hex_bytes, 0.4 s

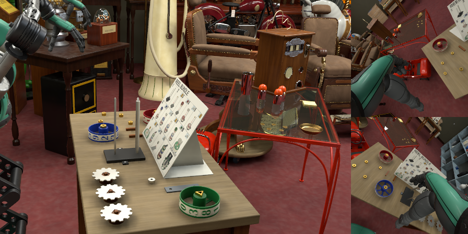R -413 337 1608, 0 100 0, 96 0 28, 96, tips 15 -12 123, 21 106 124, 4 106 125, -13 107 122, -28 104 102. L -451 299 1992, 0 100 0, -96 0 -28, 91, tips 15 12 123, 19 -106 124, 4 -83 122, -12 -89 123, -28 -98 106. Base. Camera 736, 2 35 94, 100 -5 0

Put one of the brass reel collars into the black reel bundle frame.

80080080080080080000080080080080080080080080080080080080080080080080080080080080080041C8008008007EE80080081C8C66548159085AE837A16591800800800
